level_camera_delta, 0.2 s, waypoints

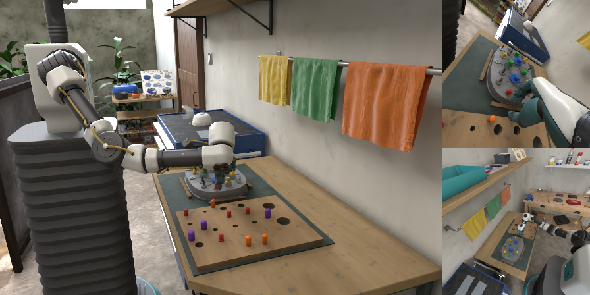R -14 442 994, 2 100 6, 2 -6 100, 21, tips 15 28 125, 23 64 125, 6 65 126, -10 41 64, -21 40 57. Base. Camera 535, -1 31 95, 100 2 0

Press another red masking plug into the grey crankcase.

R514508450501507501501t500500499i500501500m500500500r500499502l500500502 B500501500
